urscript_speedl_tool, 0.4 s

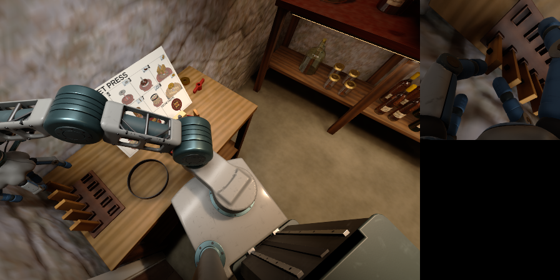R -571 579 147, -8 99 -9, 76 0 -65, 18, tips 0 -18 158, 89 0 157, 0 19 158, -65 0 158. Base. Camera 738, 0 88 47, 100 0 0

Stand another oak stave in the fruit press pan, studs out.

speedl(in_tool([0.005, 0.000, 0.042, 0.00, 0.01, -0.03]), a=5)
rq_move(227)
set_thumb([0.000, 0.000, 0.000])
set_index([0.000, 0.000, 0.000])
set_middle([0.000, 0.000, 0.000])
set_ring([0.000, 0.000, 0.000])
set_base([0.000, 0.000, 0.000])
